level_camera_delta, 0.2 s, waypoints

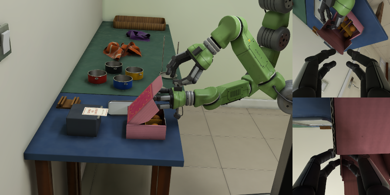R 33 553 1198, -100 3 -5, 5 0 -100, 0, tips 19 -8 145, 18 4 145, -18 6 145, -18 -6 145. L 121 418 1088, -70 71 -3, 51 47 -72, 27, tips 19 22 147, 18 -21 147, -18 -21 147, -18 22 147. Base. Camera 652, 2 42 91, 100 -5 0

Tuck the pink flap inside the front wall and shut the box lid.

R500500500500500500500t500508497i500487494m500485491r500518490 L469480513523476488501i500501500m500500500r500501500 B500500500
